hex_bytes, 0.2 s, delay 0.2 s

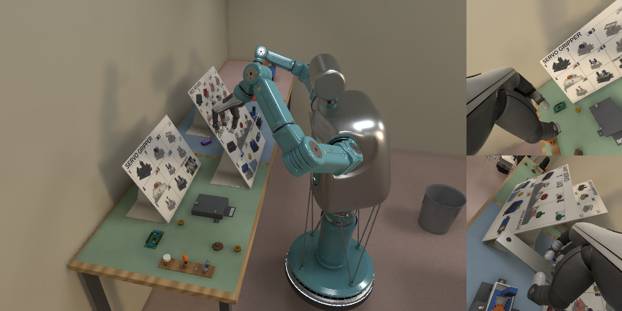R 94 778 1754, 0 100 -1, -52 -1 -86, 11, tips 18 28 107, 18 65 108, 6 44 63. L -38 573 1007, 0 100 0, 100 0 -5, 14, tips 15 -26 124, 15 -68 126, 7 -43 74. Base. Camera 996, -1 56 83, 100 2 0

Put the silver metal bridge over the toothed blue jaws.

7527549F48097F16A2FFF800800800800800800800800800800800800800800800D8F800800800800800800800800800800800800
